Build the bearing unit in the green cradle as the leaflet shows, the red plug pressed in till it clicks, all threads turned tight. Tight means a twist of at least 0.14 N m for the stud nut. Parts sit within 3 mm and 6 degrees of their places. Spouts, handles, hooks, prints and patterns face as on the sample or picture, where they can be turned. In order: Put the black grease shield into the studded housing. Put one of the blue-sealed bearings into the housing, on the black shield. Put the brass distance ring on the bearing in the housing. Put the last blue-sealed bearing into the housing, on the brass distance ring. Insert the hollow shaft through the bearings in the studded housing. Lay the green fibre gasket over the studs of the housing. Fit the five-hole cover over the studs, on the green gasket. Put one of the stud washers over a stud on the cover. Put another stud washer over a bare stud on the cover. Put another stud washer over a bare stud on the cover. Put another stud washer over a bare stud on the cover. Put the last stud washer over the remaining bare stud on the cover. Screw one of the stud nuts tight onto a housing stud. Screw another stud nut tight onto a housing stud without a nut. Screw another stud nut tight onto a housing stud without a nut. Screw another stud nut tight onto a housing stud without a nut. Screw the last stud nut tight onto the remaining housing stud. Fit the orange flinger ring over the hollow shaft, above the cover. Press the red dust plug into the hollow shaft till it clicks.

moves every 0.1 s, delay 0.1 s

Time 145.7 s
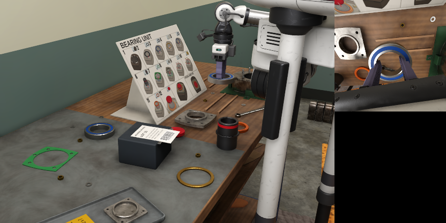C522 R546597573500600500534500594043e633554551

R541498547
R540499547
R540498547
R540498547e501490495
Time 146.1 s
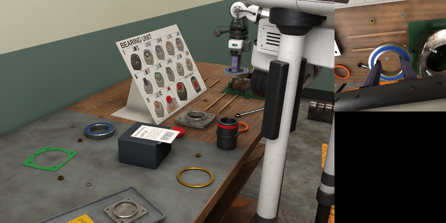C522 R563597592500600500534500594043e638554544

R540498547e499488497
R539500546e497495502
R536502543e495505508
R528505534e495505508
